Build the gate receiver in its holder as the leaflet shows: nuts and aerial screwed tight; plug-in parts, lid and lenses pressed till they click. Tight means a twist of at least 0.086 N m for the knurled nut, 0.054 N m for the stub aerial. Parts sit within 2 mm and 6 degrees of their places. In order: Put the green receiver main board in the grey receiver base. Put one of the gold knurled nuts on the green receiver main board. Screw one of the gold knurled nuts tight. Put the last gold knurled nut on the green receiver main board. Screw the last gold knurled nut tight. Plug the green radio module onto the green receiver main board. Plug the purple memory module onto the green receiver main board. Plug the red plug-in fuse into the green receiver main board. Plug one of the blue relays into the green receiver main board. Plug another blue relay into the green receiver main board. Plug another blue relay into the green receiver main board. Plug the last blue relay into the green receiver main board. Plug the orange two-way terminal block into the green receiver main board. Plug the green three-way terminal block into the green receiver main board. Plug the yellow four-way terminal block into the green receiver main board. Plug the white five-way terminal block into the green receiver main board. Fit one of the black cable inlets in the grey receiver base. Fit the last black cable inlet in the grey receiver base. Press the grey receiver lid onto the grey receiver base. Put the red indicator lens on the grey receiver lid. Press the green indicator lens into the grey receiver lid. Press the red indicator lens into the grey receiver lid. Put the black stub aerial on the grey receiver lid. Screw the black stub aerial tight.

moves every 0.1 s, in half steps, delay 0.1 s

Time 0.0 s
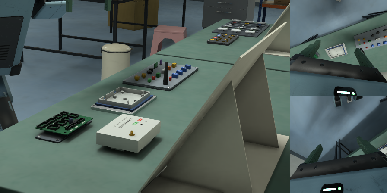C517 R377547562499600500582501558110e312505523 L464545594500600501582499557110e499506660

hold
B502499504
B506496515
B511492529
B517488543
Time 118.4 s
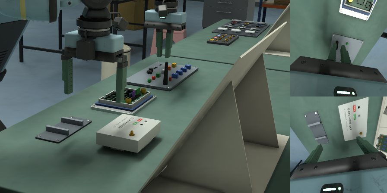C517 R478577492500600500593500463109e402525481 L520578606500600500407500538014e494522680

L522552550
L513554527
L505548511
L500538504
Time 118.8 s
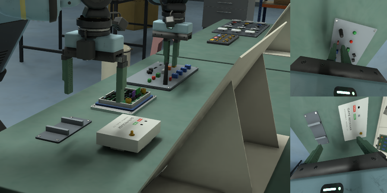C517 R478577492500600500593500463109e402525481 L525589616500600500407500538014e494528685

L500526500
L500516500
L500510500
L500506500
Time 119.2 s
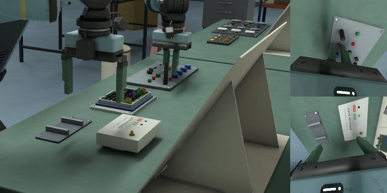C517 R478577492500600500593500463109e402525481 L525594616500600500407500538014e494530685

hold
hold
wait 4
L502506500
L502508502
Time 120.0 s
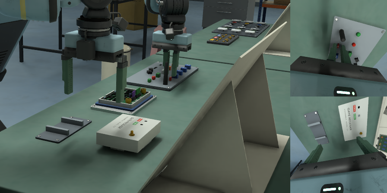C517 R478577492500600500593500463109e402525481 L525595616500600500407500538014e494530685

L502508502
L502504502
L500506502
L500510500
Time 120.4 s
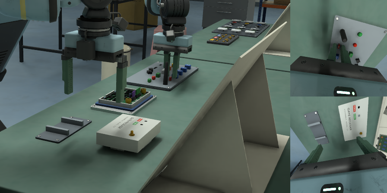C517 R478577492500600500593500463109e402525481 L525596616500600500407500538014e494531685

L500510500
L500506500
L500504500
hold
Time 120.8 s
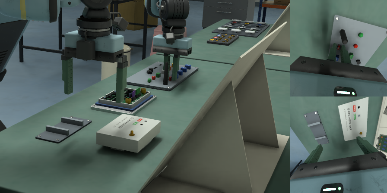C517 R478577492500600500593500463109e402525481 L525598616500600500407500538014e494531685

hold
L500500500500498500485
hold
L500500500500500500500
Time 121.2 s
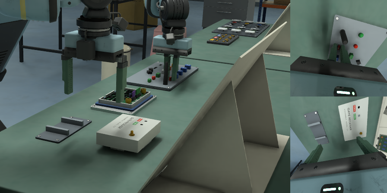C517 R478577492500600500593500463109e402525481 L525598616500600500407500537004e494531685

hold
hold
hold
L500490500
L500478500e498486502
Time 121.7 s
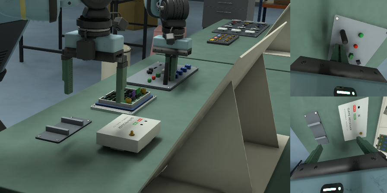C517 R478577492500600500593500463109e402525481 L525597616500600500407500537004e494531685

L500462500e498476500
L498448498
L495434491
L491426479
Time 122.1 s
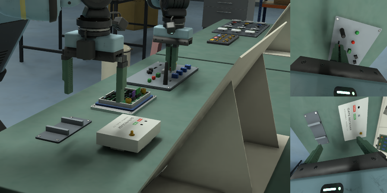C517 R478577492500600500593500463109e402525481 L525586616500600500407500537004e493526685

L483428460
L474438441
L466454422
L456468405e502474419
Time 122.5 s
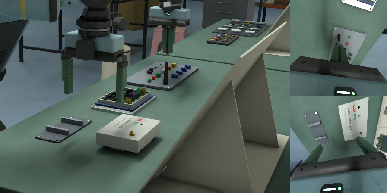C517 R478577492500600500593500463109e402525481 L519573603500600500407500537004e494520675

L451484395e499478409
L450498391498500500500
L450512391
L450522393
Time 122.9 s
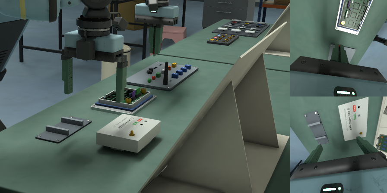C517 R478577492500600500593500463109e402525481 L509571580500600500407500537004e493517654

L453530397
L456534405
L464538420
L472542437
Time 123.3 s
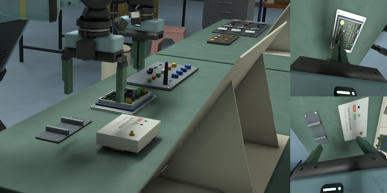C517 R478577492500600500593500463109e402525481 L500579559500600500407500537004e488522635

L481542458
L489540475
L495534489
L498524498
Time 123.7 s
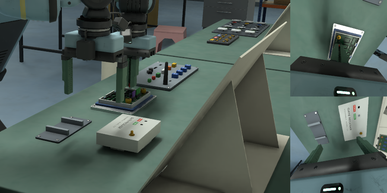C517 R478577492500600500593500463109e402525481 L497587552500600500407500537004e486527628

L500516500
L500510500e500500498
L500506500e500498496
Le500498498
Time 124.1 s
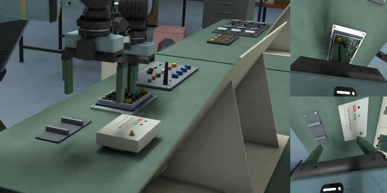C517 R478577492500600500593500463109e402525481 L497590552500600500407500537004e486528628

hold
hold
hold
hold
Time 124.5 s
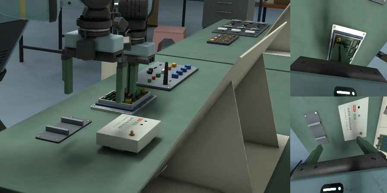C517 R478577492500600500593500463109e402525481 L497590552500600500407500537004e486528628

hold
L500504502
L500510502500500502500
L502512500
L502510500
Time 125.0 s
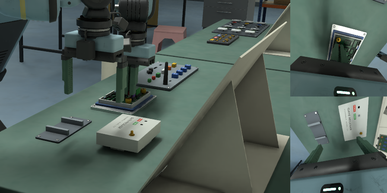C517 R478577492500600500593500463109e402525481 L497592553499600500407499537004e486529628

L500508500
L500508500
L500508500
L500506500
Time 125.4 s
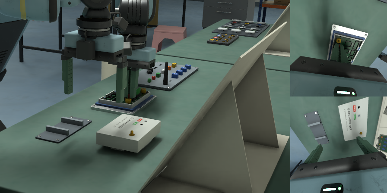C517 R478577492500600500593500463109e402525481 L497593553500600500407500537004e486530628

L500508500
L500508500
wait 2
L500518500
L500530500
